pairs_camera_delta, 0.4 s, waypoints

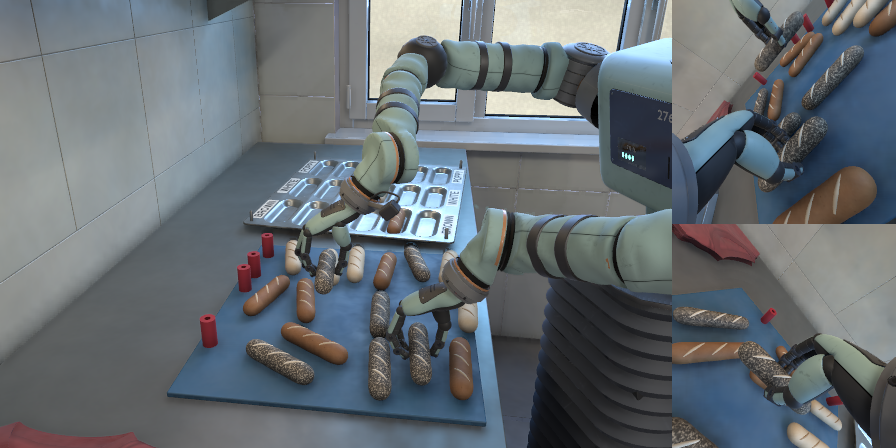R -17 70 902, 1 92 39, -100 -1 5, 26, tips 13 19 104, 18 57 106, 4 58 105. L 117 175 810, 1 92 39, 99 4 -11, 27, tips 13 -19 105, 18 -59 105, 4 -58 106. Base. Camera 1270, -1 -92 -39

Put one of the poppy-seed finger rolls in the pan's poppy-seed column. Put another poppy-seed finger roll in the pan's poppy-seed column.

R: position x=+0 y=+0 z=+0 grip=-15 thumb thumb_x=-1 thumb_y=+3 thumb_z=-1 index index_x=+0 index_y=-2 index_z=+0 middle middle_x=+0 middle_y=+0 middle_z=+0 | L: position x=+0 y=-50 z=-20 rotation rx=+0.0 ry=+0.1 rz=-0.1 grip=-4 thumb thumb_x=+0 thumb_y=-3 thumb_z=-1 index index_x=+0 index_y=+1 index_z=-1 middle middle_x=+0 middle_y=+2 middle_z=+0 | base forward=+0 left=+0 turn_left=+0.0
